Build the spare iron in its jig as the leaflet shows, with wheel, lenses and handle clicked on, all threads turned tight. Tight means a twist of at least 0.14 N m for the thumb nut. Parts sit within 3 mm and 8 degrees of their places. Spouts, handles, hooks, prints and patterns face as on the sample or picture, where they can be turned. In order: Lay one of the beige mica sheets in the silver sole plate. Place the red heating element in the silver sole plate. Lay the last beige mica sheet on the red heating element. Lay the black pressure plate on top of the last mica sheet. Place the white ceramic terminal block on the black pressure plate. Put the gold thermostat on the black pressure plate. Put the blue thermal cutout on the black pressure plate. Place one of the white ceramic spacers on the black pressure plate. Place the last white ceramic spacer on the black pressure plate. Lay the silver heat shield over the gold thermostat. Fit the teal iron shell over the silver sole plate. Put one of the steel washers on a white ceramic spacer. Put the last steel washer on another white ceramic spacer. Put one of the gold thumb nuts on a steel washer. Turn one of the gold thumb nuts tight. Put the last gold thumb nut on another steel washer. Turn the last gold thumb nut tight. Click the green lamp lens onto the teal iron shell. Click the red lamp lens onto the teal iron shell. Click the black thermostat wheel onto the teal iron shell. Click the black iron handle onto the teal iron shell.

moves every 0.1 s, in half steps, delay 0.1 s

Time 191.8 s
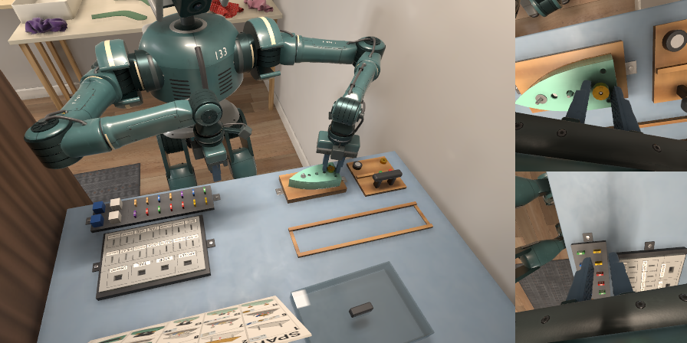C548 R472649383500600500535500406023e400601362 L556670405501600501598499481029e585612474

L500500500500456500500
L500500500500418500500
L500502500500402500500
L500502500500400500500e501496502
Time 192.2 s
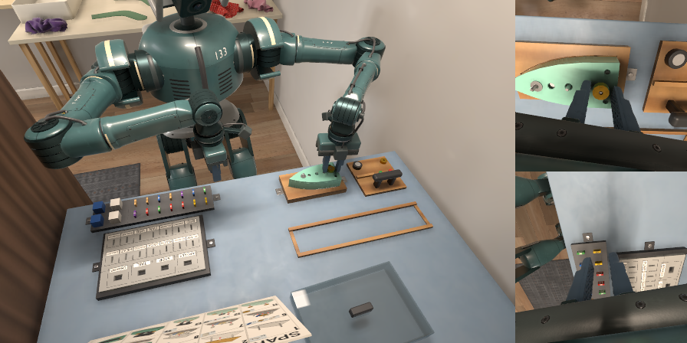C548 R472649383500600500535500406023e400601362 L556670405501600500595499532029e585612474

L500500500500400500500
L500500500500400500500
L500500500500400500500
L500500500500400500500
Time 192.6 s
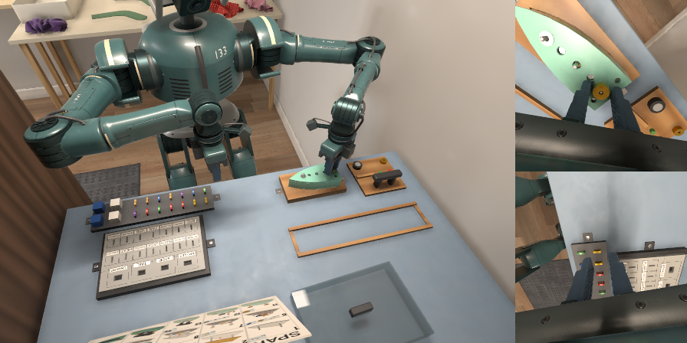C548 R472649383500600500535500406023e400600362 L556670405501600500554499584029e585612474

L500500500500398500500e501498502
L500500500500398500500
L500500500501400502500
L498500501501400502500
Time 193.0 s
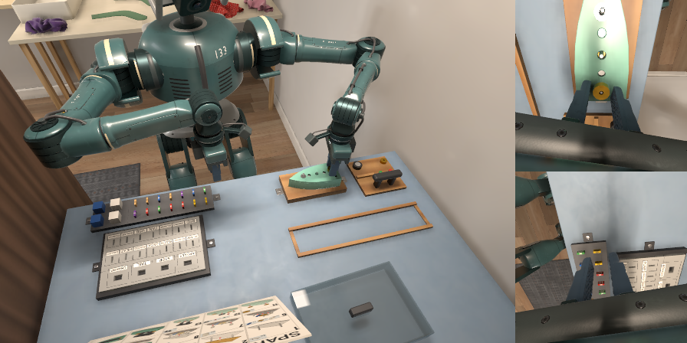C548 R472649383500600500535500406023e400600362 L556670405501600500480500598029e585612475

L500500500502398499500e501496497
L500500500502400499500
L500498500500400500500
L500500500500400500500
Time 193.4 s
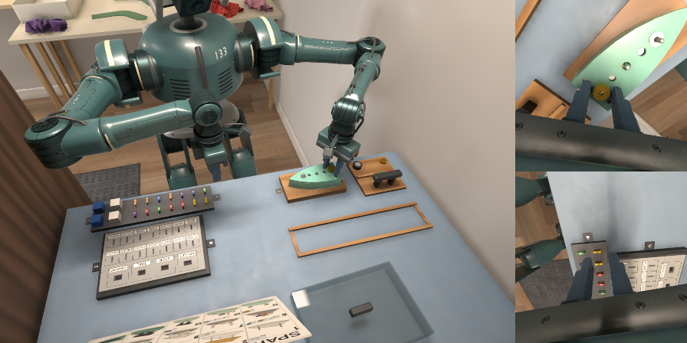C548 R472649383500600500535500406023e400601362 L556670405500600501412500548029e585612474

L500502500500400500500
L500500500500398500500
L500500500500398500500e501496502
L500500500500406500500
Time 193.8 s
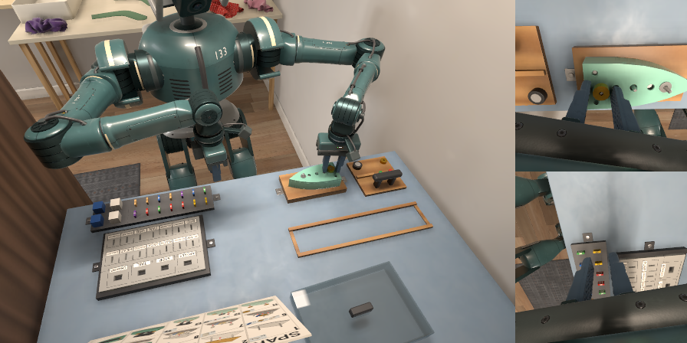C548 R472649383500600500535500406023e400601362 L556670405500600500402500482029e585613474

L500500500500442500500
L500500500
hold
L500500500500500500492
